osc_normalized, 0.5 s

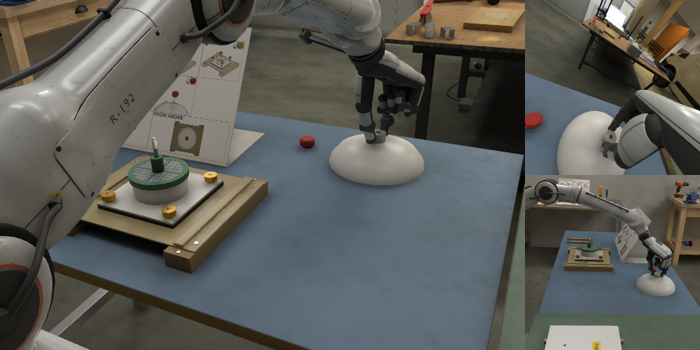R 914 -78 76, 0 0 -100, 94 -35 0, 10, tips 22 43 176, 22 88 178, 9 61 94, -14 57 84, -30 57 76. Base. Camera -95 -347 526, 78 42 -47, 46 -89 -4

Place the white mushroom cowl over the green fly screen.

[-0.269, 0.241, 0.519, -0.008, 0.005, -0.002, 1.00, 0.000, 0.000, 0.000, 0.000, 0.000, 0.000, 0.001, 0.007, -0.025, 0.003, 0.011, -0.018, -0.004, 0.006, -0.015, 0.000, 0.000, 0.000]
